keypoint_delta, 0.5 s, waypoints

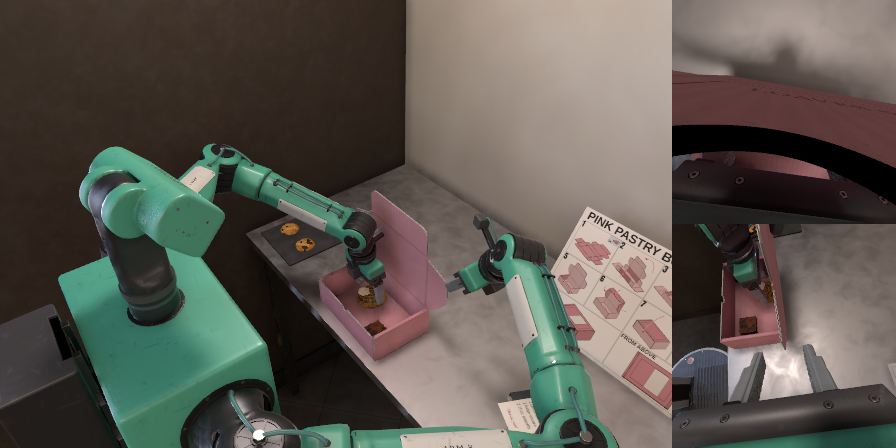R 209 844 883, -35 77 53, 84 0 55, 45. L 20 1040 1076, 10 99 7, 52 1 -85, 82. Base. Camera 1083, -4 61 79, 100 7 0

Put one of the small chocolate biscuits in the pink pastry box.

R500500500 L460415520506499505502498502 B500500500
